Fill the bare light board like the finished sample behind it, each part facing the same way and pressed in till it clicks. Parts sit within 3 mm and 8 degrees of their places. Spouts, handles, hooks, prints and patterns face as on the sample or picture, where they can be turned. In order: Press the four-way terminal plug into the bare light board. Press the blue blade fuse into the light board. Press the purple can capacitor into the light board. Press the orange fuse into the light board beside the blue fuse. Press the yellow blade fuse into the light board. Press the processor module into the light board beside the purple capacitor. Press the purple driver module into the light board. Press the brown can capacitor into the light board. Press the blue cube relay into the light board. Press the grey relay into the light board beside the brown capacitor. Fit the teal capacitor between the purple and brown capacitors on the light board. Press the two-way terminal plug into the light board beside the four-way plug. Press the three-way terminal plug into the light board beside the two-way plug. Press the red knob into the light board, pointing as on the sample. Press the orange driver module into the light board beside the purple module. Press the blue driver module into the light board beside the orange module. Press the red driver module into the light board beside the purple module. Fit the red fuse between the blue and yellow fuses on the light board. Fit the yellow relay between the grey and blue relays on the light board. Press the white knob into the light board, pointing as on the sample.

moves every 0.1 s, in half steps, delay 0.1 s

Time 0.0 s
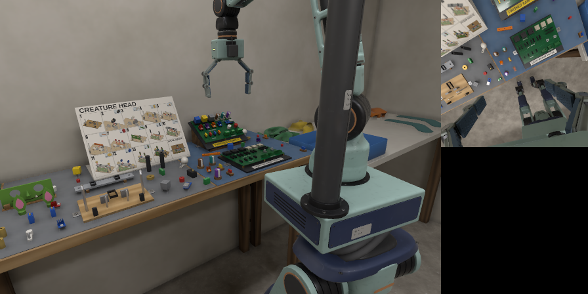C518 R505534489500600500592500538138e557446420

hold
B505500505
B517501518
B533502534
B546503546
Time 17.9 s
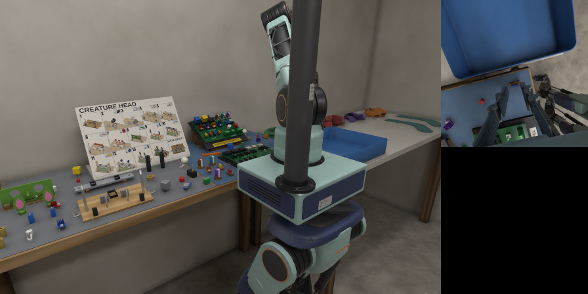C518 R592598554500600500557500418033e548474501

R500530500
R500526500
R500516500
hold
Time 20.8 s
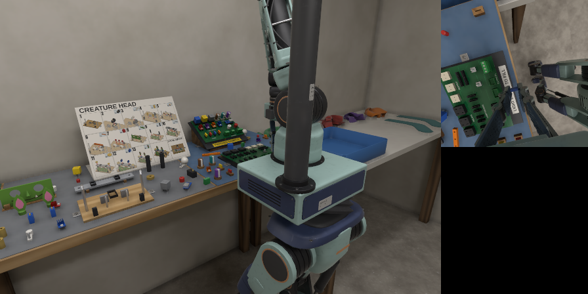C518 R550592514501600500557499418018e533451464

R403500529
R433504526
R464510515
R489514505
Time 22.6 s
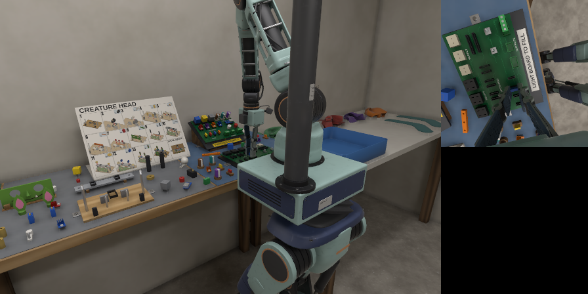C518 R527597519499600500556500417018e522457468

R500528500
R500530500
R500530500
R500528500
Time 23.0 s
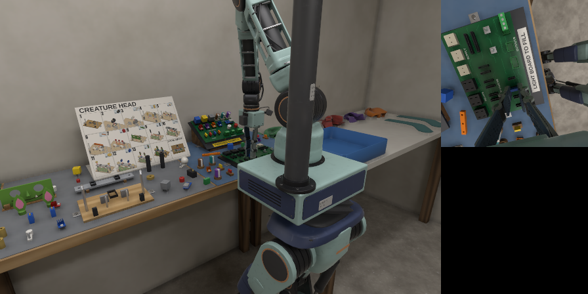C518 R527599519499600500556501417018e521457469

hold
hold
hold
R500512500
R500500500
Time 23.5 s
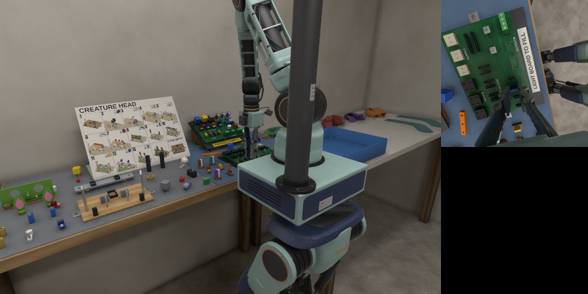C518 R527599519499600500556501417018e521458469

R500496500
hold
hold
R500496500500500500518
hold
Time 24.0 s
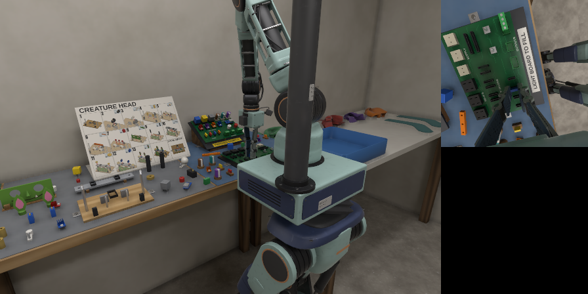C518 R527599519499600500557500418018e522457469

hold
hold
R500498500
R500484500
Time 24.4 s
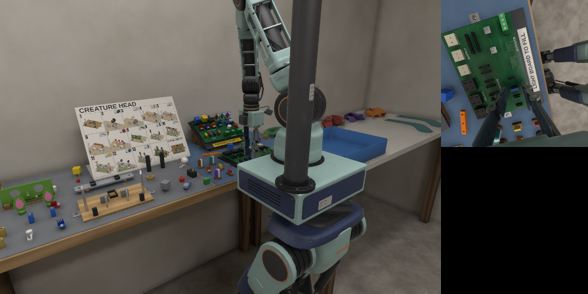C518 R527598519499600500557500418036e522457468

R499466499
R492438491
R482418481
R457430455
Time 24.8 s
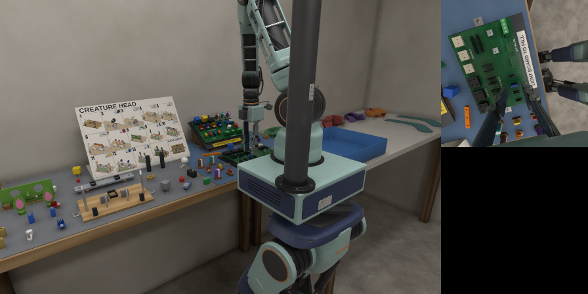C518 R527591519499600500557501418036e525453462

R432456429
R413480412499500499500
R404496403
R407508406
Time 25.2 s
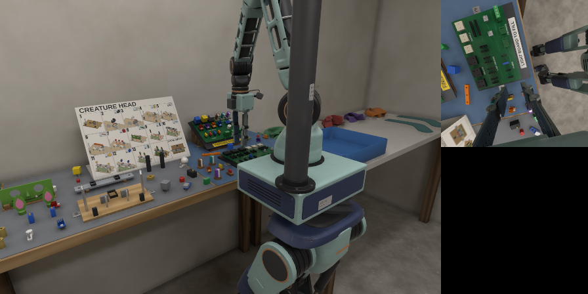C518 R513580505499600501557501418036e534447446

R413518412497500500500e479502473
R435540432e448512483
R457560455
R481554480
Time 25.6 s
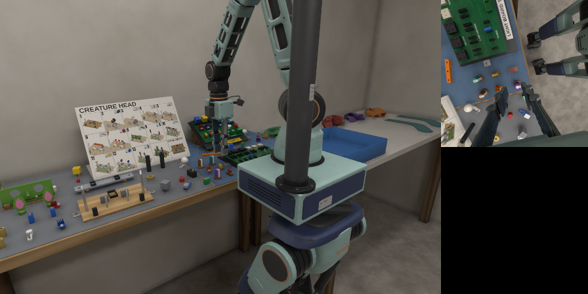C518 R496584487501600500557500418036e529448440

R494536494
R501516501
R501506501
hold
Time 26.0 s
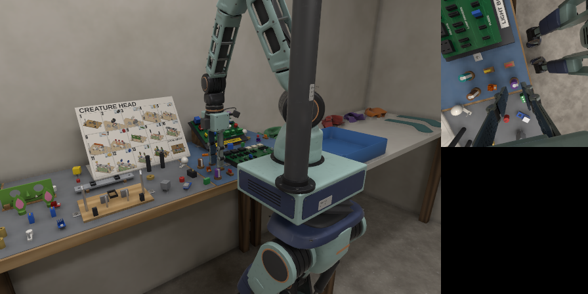C518 R493592484500600499557499418036e520451442

hold
hold
R501508501500498500500
R501518501
R500532500
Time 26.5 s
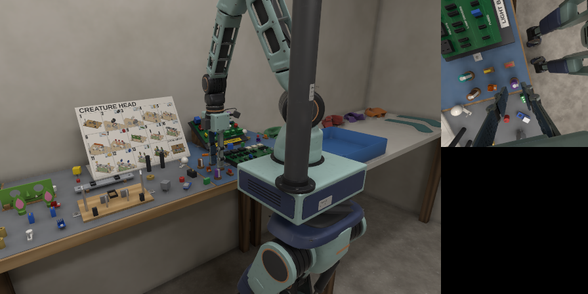C518 R493593484500600499557500418036e520451442

R500540500
R500534500
R500522500
R500510500
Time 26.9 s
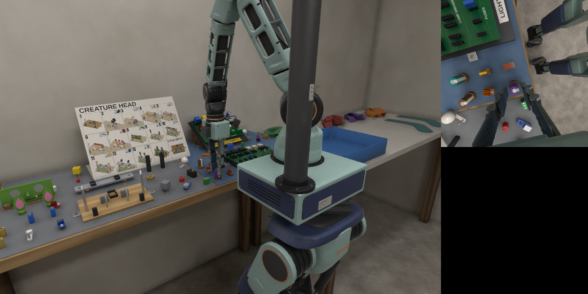C518 R493600484500600499557499418036e513454446

hold
hold
R501500499500500500464
hold
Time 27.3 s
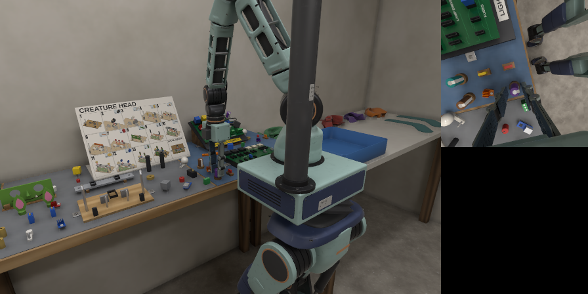C518 R493602484500600499557499418036e513455447

R500500500
hold
hold
hold
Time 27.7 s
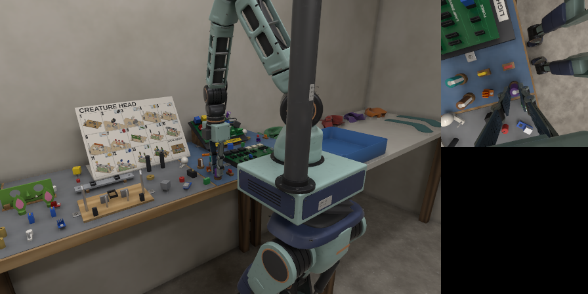C518 R493602484500600499557499418021e513455447

hold
hold
R500496500
R500482500
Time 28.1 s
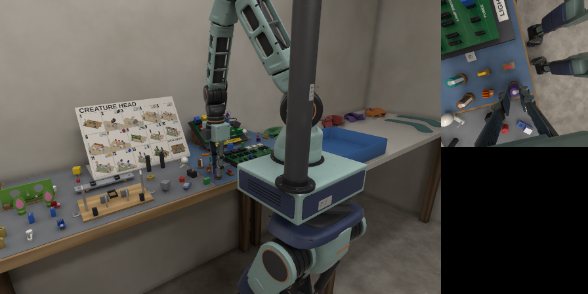C518 R493602484500600499557499418020e513455447

R503464503
R511434517
R523410539
R545400570
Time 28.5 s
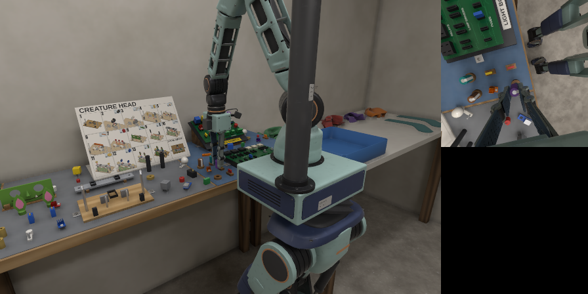C518 R495591487499600499557500418020e520451443

R565400599
R576412616
R576432619
R576460619
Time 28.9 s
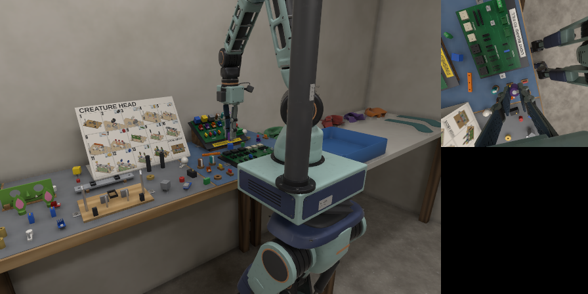C518 R508571508499600499557500418020e535446444

R576488619
R577500623
R577502623
R576506619
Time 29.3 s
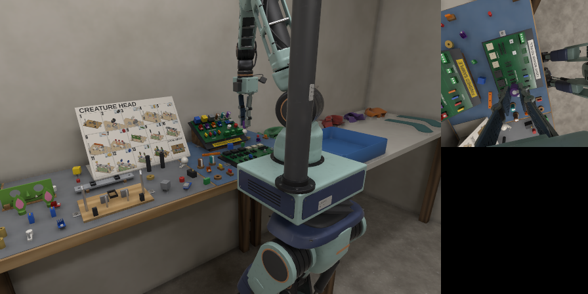C518 R524567534500600498557499418020e527451457

R574516615
R567534605
R554548584
R533554552504500499500
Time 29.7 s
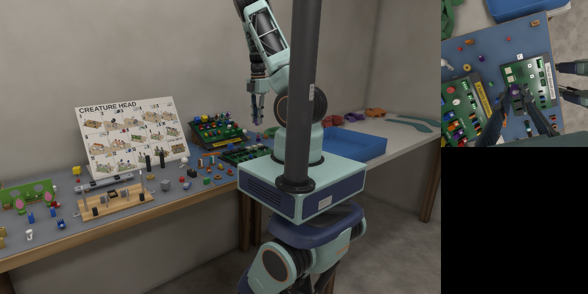C518 R540573558500600498557498418020e523462480

R515552524
R501538507e490518515
R499524501
R497510500
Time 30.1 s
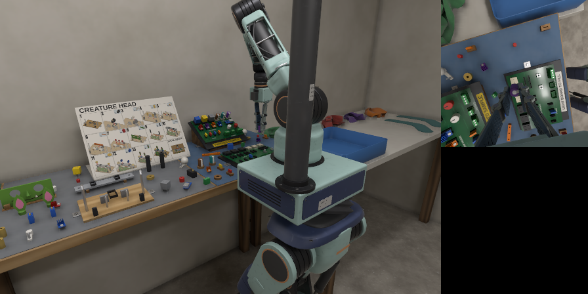C518 R543582563500600499557500418020e523470489

hold
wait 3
R500504500
R500514500499500501500
R500550500
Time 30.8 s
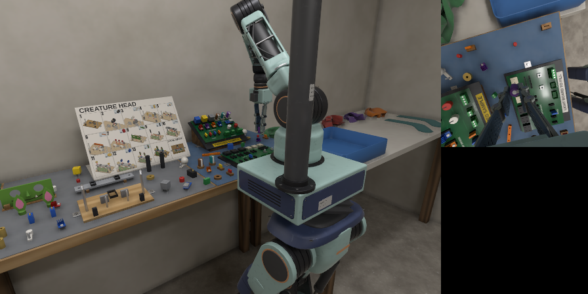C518 R542583563500600500557500418020e522470489

R501578501
R500562500
R500528500500500500500
R499512499
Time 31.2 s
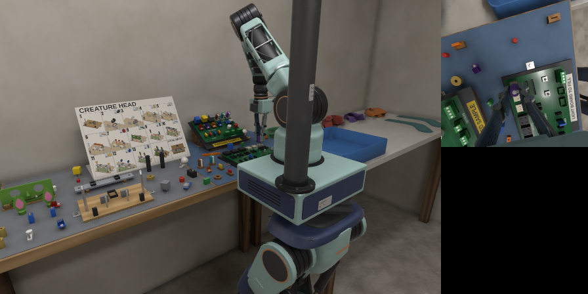C518 R543596563499600499557499418020e522476495

R499520499
R499524499
R499528499
R499532499
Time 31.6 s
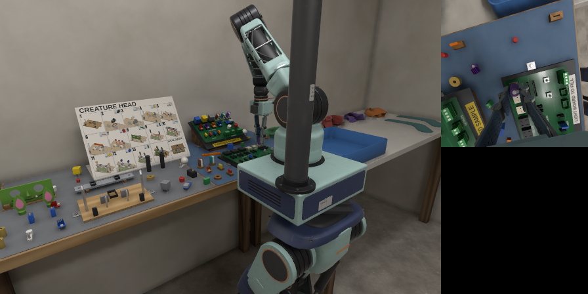C518 R543597563499600499557500418020e522476496

R499530499
R499532499
hold
hold
R499514499
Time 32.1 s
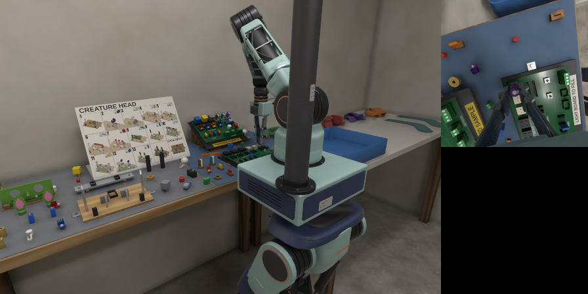C518 R543598563499600499557500418020e522477496

R499500499
R499498499
hold
hold
R499498499500500500514
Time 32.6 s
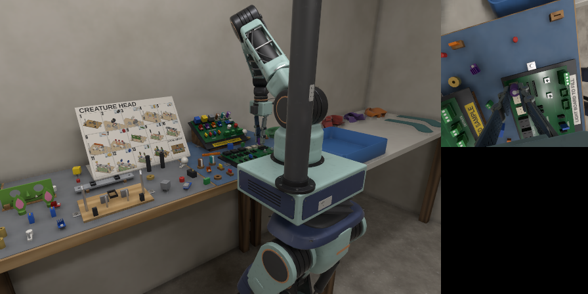C518 R543598563499600499557499418020e522476496

hold
R500498500
hold
R501490501
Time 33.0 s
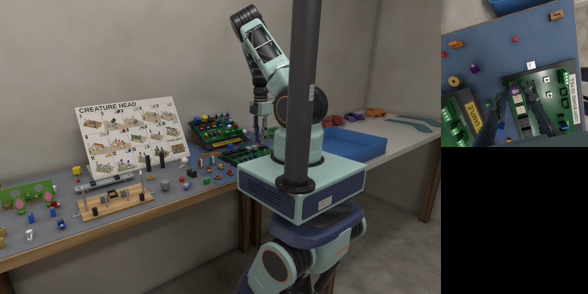C518 R542597563499600499557500418035e522476495

R500474500
R500450500
R500424500
R500424503
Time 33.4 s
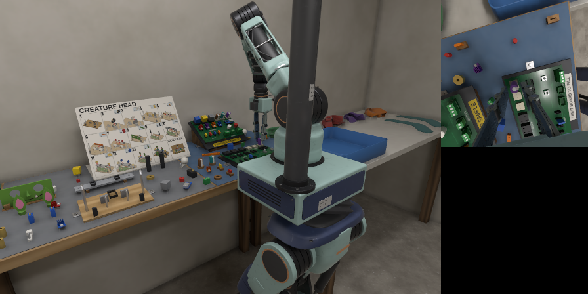C518 R542592563499600499557500418035e522473493

R503450506
R508480528
R520494564
R529500597
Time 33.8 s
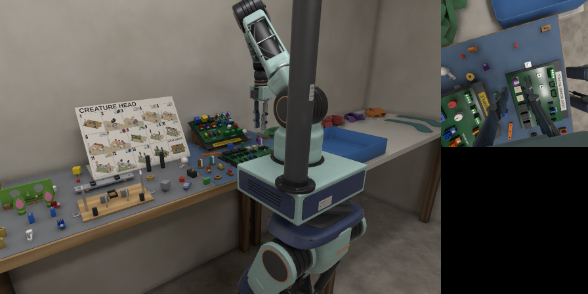C518 R543580564499600499557500418035e524470490

R536502618500500500500
R537512622501500499500
R535528614
R529542600
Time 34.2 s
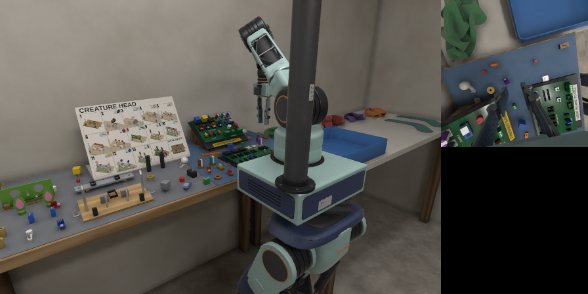C518 R550580589500600498557499418035e531487508

R523560575
R516574554
R507560530
R503538511
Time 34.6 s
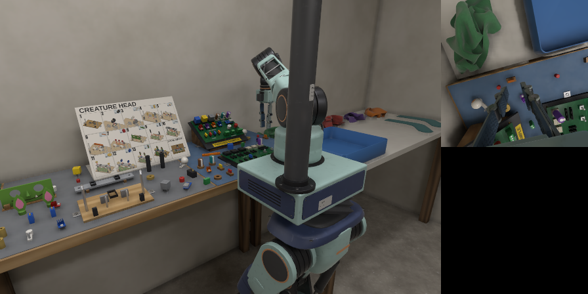C518 R555592606500600498557498418035e543511521

R500514503
hold
R499500501
hold
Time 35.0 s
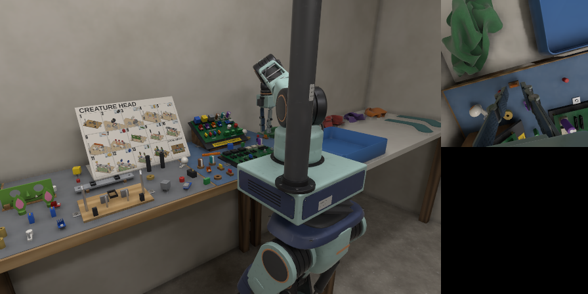C518 R556597607500600499557499418035e544515522

hold
hold
R499506501
R499512501
R500524503
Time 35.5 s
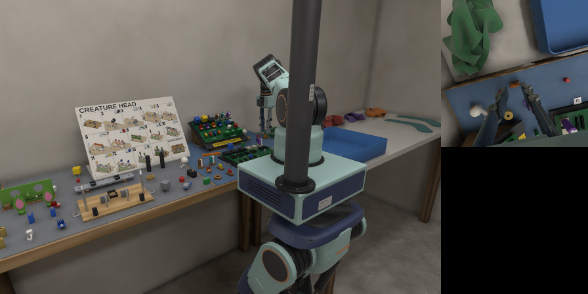C518 R555598607500600499557500418035e544515522

R501530501
R500526500
R500516500
R500506500
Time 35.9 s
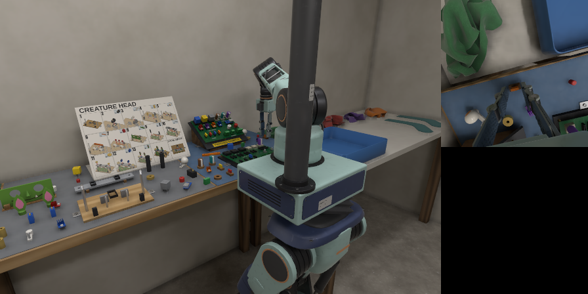C518 R555603607500600499557499418035e544518522

hold
hold
R500500500500500500466
hold
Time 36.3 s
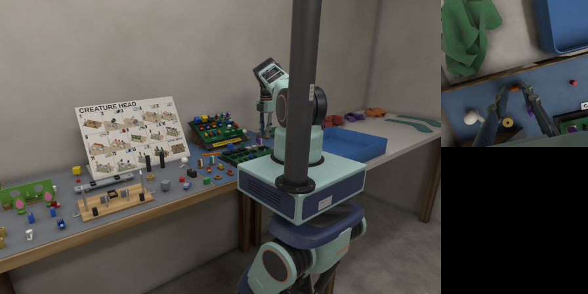C518 R555604607500600499557500418035e544518522

hold
hold
hold
hold
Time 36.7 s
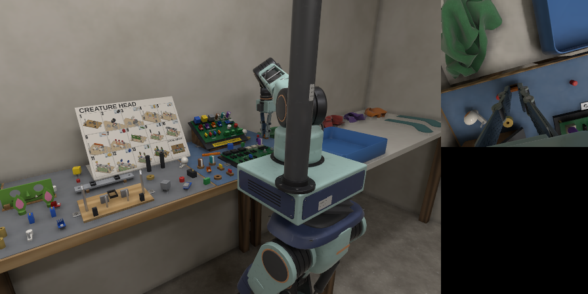C518 R555604607500600499557500418019e544518522

hold
hold
R500498500
R499484499
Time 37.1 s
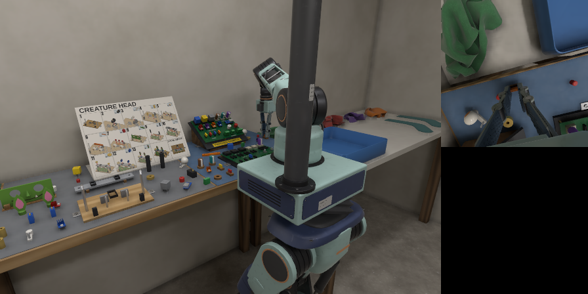C518 R555604607500600499557500418018e544518522

R496468496
R481442480e465446484
R463426461
R442440434
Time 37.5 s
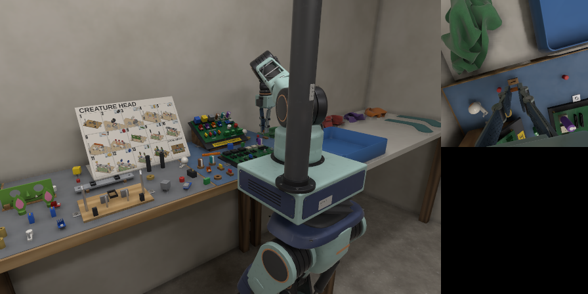C518 R553595605499600500557500418018e541512520

R431470408
R429490391
R434496383
R447500379
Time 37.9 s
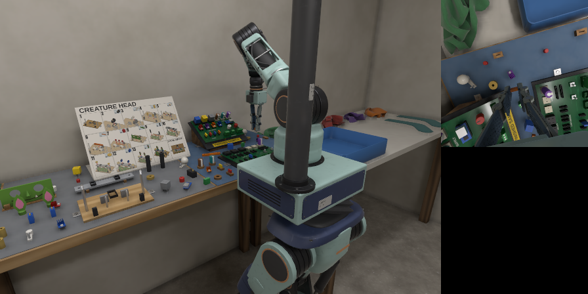C518 R538589584500600501557501418018e524488506

R457502375
R471502372
R483502370
R494502370
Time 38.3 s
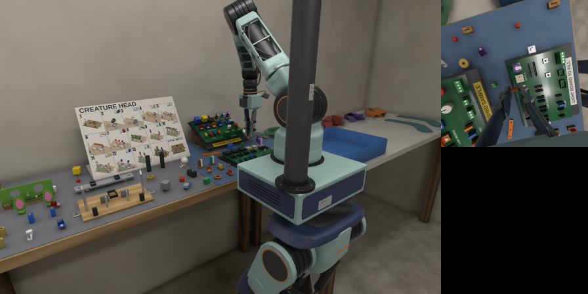C518 R530589557500600501557500418018e517471487

R504502371e511446420
R511502381e518454430
R515506397e524462444
R514520434e512484478
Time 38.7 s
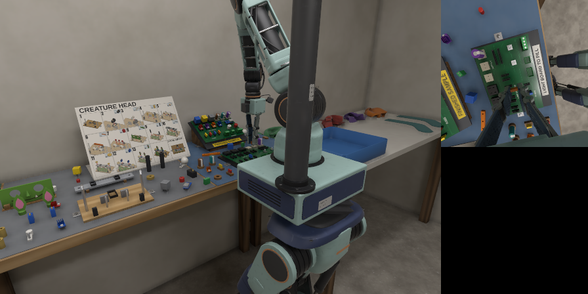C518 R531589530500600500557500418018e520458469

R508532468e497502506
R503532489e491510517
R501522499e494510514
R501510501e498504507
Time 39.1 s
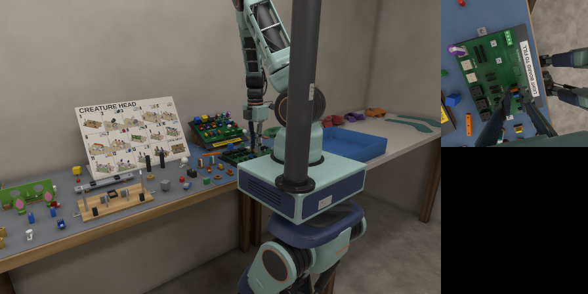C518 R533595523501600499557499418018e521457468

Re500500503
hold
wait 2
R500504500501500501500
R501506499
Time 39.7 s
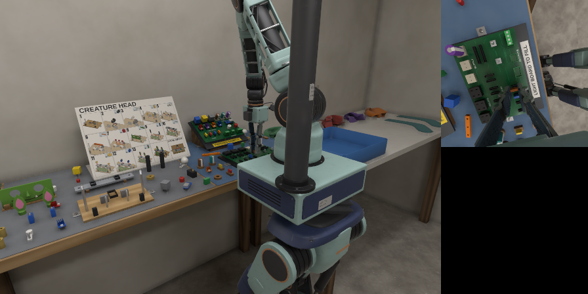C518 R533595523500600499557499418018e521458469

R501508499501502501500
R500512500
R500516500
R500518500
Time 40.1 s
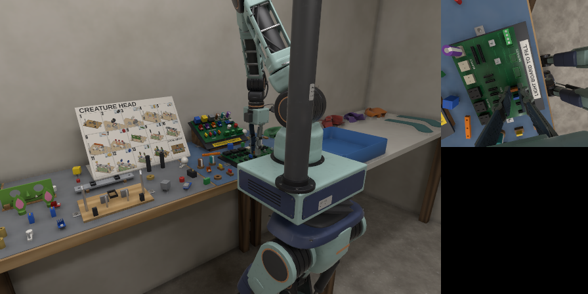C518 R533597523499600500557501417018e521458470

R500522500
R500526500
R500528500
R500528500
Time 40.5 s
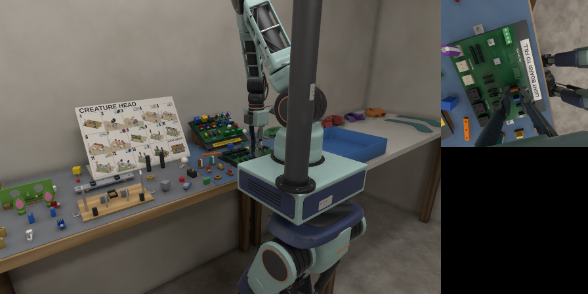C518 R533599523499600501557501418018e521459472

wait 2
R500528500
hold
R500524500
R500512500
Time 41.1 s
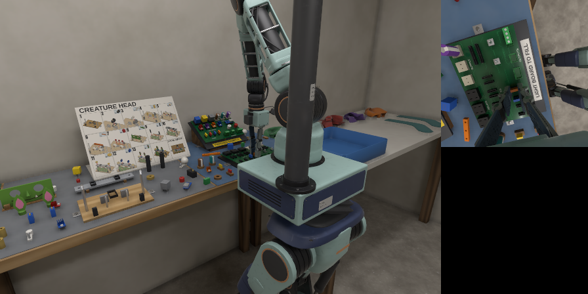C518 R533599523499600501557501417018e520459472

R500498500
R500496500
hold
hold
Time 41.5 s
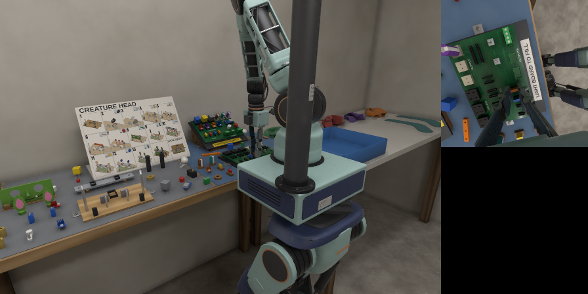C518 R533599523499600500557501418018e521459471

R500496500499500501515
hold
hold
hold
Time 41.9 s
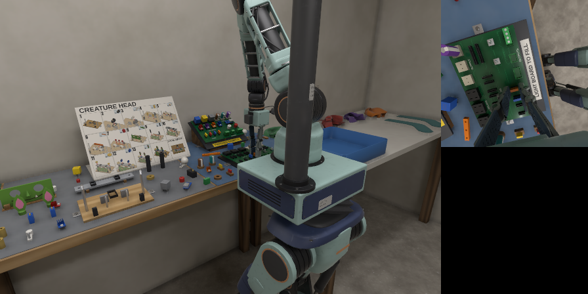C518 R533599523499600500557501418029e521459472

hold
R500500500
R499492499
R499476499
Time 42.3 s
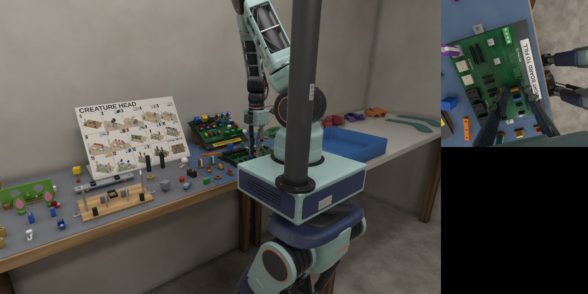C518 R533598523499600500557500418033e521459471

R489450486
R471422464
R446420438
R419442419499500499500
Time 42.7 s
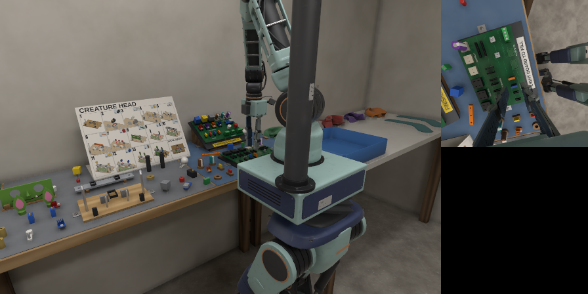C518 R528585518498600500557501418033e525453461

R400470425
R382488444e481500460
R389510474499500499500e439516486
R408534503
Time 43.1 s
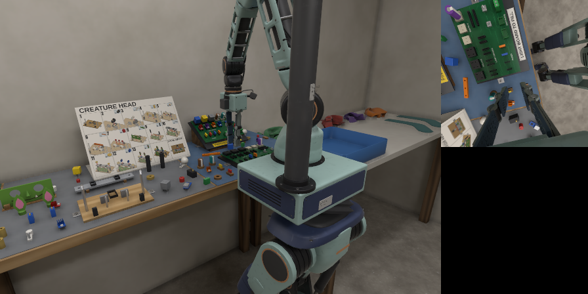C518 R506579504500600500557500418033e529448445

R442556514
R473572512
R491570505
R500550503
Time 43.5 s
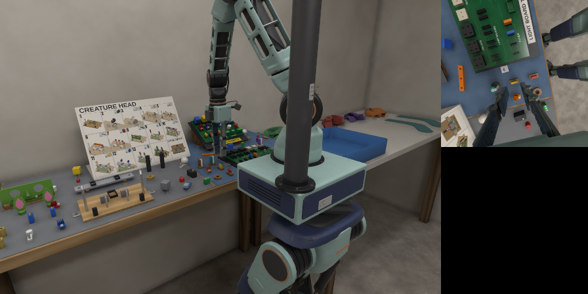C518 R495592506501600500557499418033e512455449

R503526500
R503510500
hold
hold
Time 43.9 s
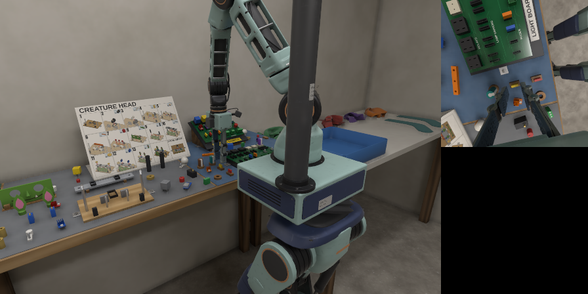C518 R495597506500600500557500418033e509458453

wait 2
R500506500500498500500
R501512499
R501522499
R500530500
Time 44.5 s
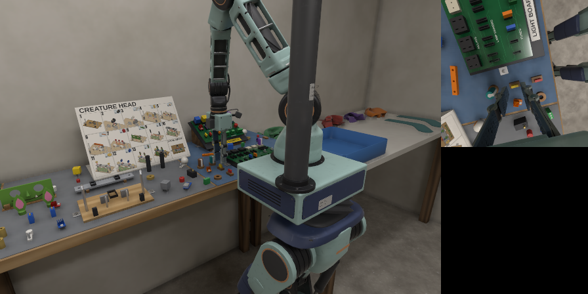C518 R496598506500600500557500418033e508458454

R500526500
R500516500
hold
hold
